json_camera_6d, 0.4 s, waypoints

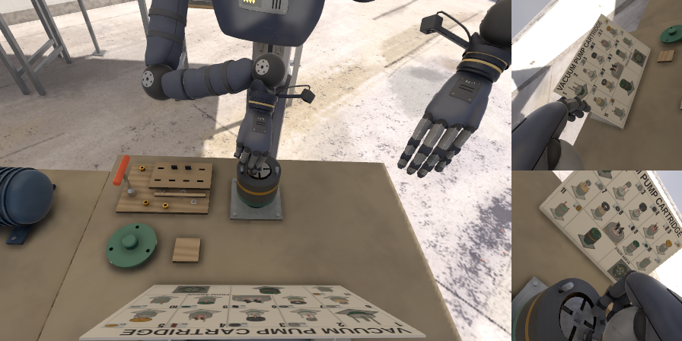R -8 -13 686, -25 63 73, -1 76 -66, 7, tips 14 32 125, 15 65 126, 7 44 74, -10 41 65, -22 40 58. L 301 -46 520, -6 66 74, 62 -56 55, 96, tips 15 26 114, 21 -121 115, 4 -121 116, -12 -122 112, -28 -117 93. Base. Camera 1490, 6 -66 -75
{"right": {"position": [-0.008, -0.013, 0.686], "rotation": [0.968, 0.174, 0.183, -0.012, 0.755, -0.655], "gripper": 0.007, "thumb": [0.014, 0.032, 0.125], "index": [0.015, 0.065, 0.126], "middle": [0.007, 0.044, 0.074], "ring": [-0.010, 0.041, 0.065], "little": [-0.022, 0.040, 0.058]}, "left": {"position": [0.301, -0.046, 0.520], "rotation": [-0.782, -0.497, 0.377, 0.620, -0.559, 0.551], "gripper": 0.096, "thumb": [0.015, 0.026, 0.114], "index": [0.021, -0.121, 0.115], "middle": [0.004, -0.121, 0.116], "ring": [-0.012, -0.122, 0.112], "little": [-0.028, -0.117, 0.093]}, "base": [0.000, 0.000, 0.000]}

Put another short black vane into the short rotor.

{"right": {"position": [-0.008, -0.015, 0.684], "rotation": [0.968, 0.173, 0.184, -0.011, 0.756, -0.655], "gripper": 0.000, "thumb": [0.016, 0.039, 0.123], "index": [0.016, 0.060, 0.124], "middle": [0.007, 0.044, 0.071], "ring": [-0.010, 0.041, 0.063], "little": [-0.021, 0.040, 0.057]}, "left": {"position": [0.300, -0.046, 0.520], "rotation": [-0.782, -0.497, 0.377, 0.620, -0.559, 0.550], "gripper": 0.096, "thumb": [0.015, 0.027, 0.115], "index": [0.021, -0.121, 0.115], "middle": [0.004, -0.121, 0.116], "ring": [-0.012, -0.122, 0.112], "little": [-0.029, -0.118, 0.092]}, "base": [0.000, 0.000, 0.000]}
